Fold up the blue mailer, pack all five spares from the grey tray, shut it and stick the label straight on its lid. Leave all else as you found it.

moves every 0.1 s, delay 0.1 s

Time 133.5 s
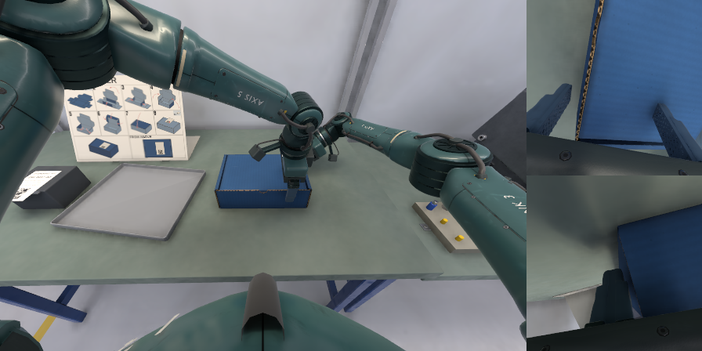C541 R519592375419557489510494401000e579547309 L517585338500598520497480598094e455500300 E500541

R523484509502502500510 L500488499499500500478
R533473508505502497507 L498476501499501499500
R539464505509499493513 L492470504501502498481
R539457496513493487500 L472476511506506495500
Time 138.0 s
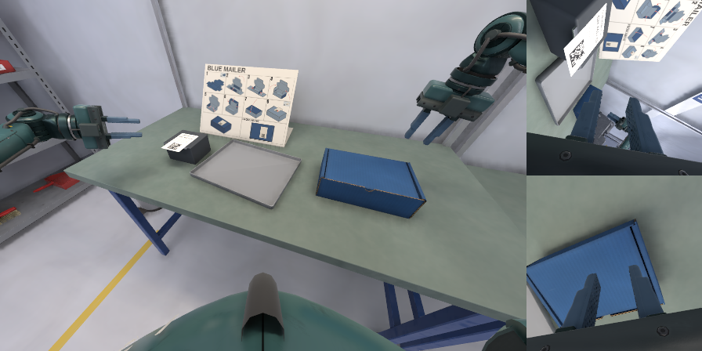C541 R602559355490599513586515451034e620516275 L408560374587523543510405529029e379548278 E500541

hold
hold
L502514500
L504529500500499500503
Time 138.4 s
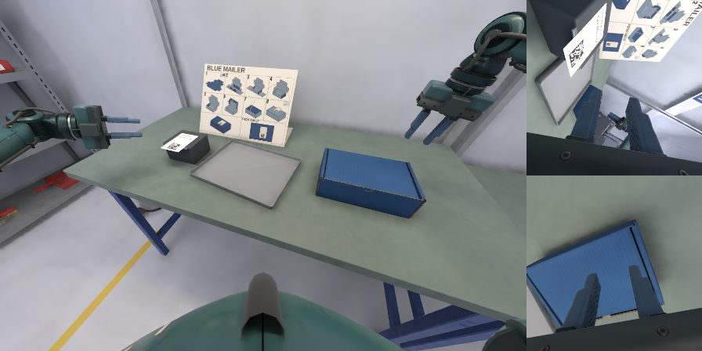C541 R602558355490599513586515451034e620516275 L408561374587523544510405529029e380548278 E500541

L509541501
L513543503
L520533508
L523519511500500500492
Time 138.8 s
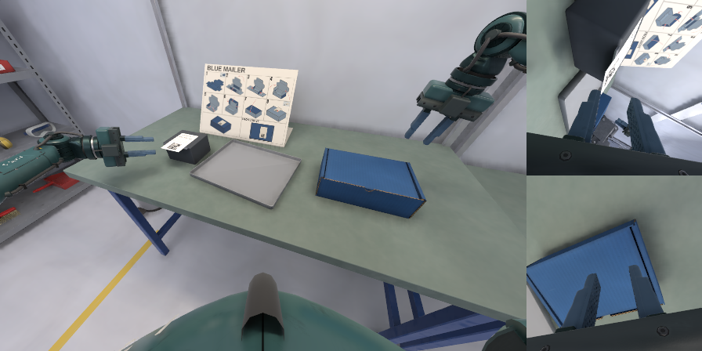C541 R602558355490599513586515451034e620516275 L413578375587523544510405529032e381554278 E500541

L520509510
L515504508500499501479
L508499505
L502497501500500500485
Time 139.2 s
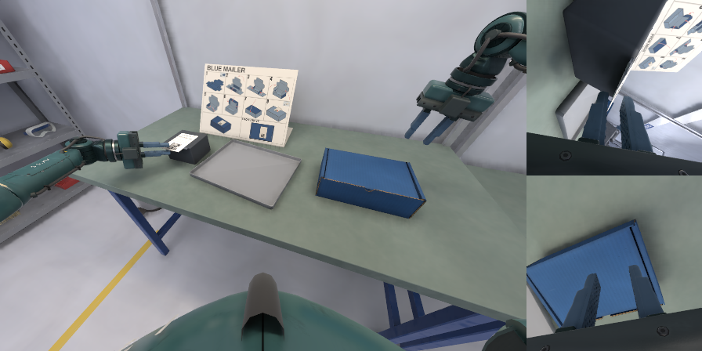C541 R602559355490599513586515451034e620516275 L421582380586523545510405529011e384557281 E500541

L500497500
L500498500
hold
hold
L499490499
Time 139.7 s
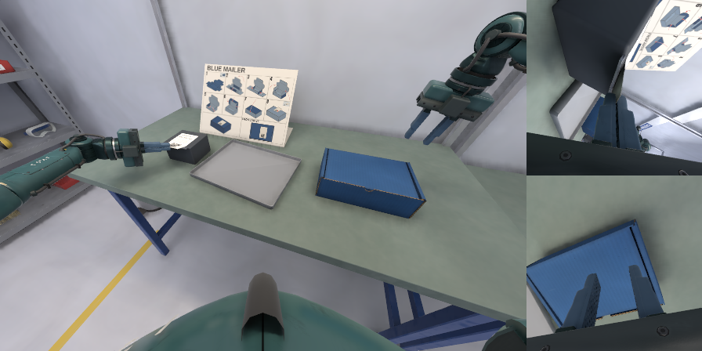C541 R602558355490599513586515451034e620516275 L421580380587522545510405528000e384557282 E500541

L498477499
L495462497e492481495
L493454495e491478494
L493459496e494483495
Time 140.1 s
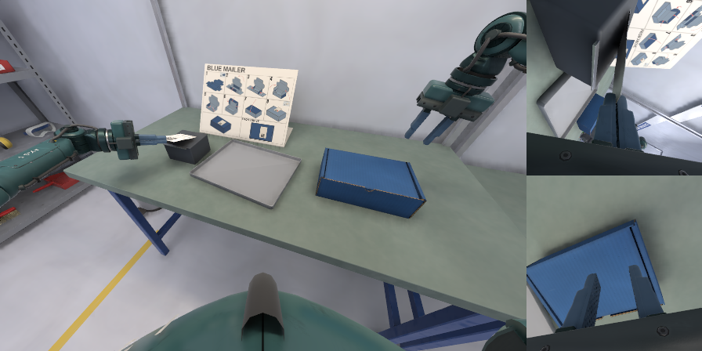C541 R602558355490599513586515451034e620516275 L420570379586523545510405529000e382552280 E500541

L494469497e497488497
L497482498e498492498
hold
hold
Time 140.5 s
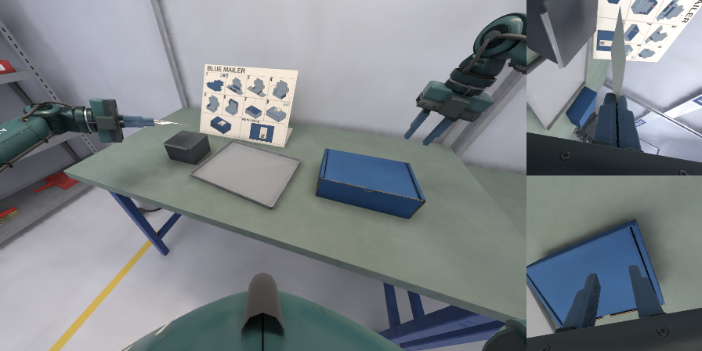C541 R602559355490599513586515451034e620516275 L417557378586523545510405529000e380547279 E500541

hold
R500499499 L516500496
R501499499500499500500 L534500492
L545500490
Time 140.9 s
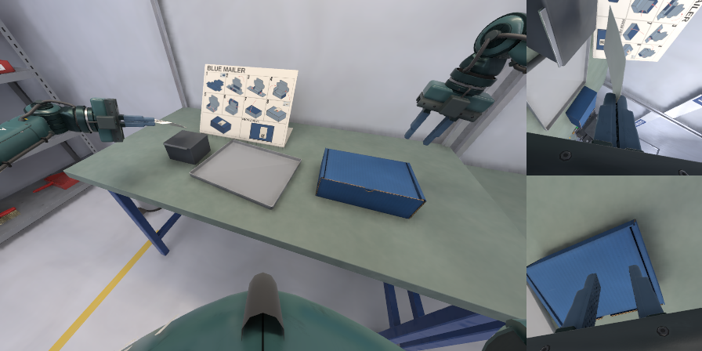C541 R602559354490599513586515451034e620516274 L420557377587523545510405529000e380547278 E500541

L550500489
L556500487
L561500485e500496501
L564500485
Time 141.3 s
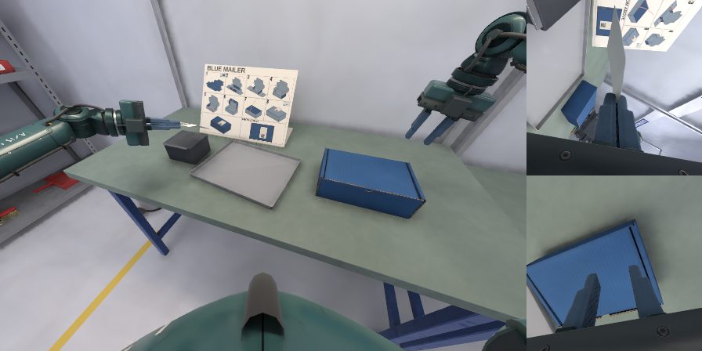C541 R602558354490599512586515452034e620516274 L442557372586523545510405529000e378547275 E500541

L563499485
L564499485
L563500485e513487519
Re500498500 L564500485e518480524
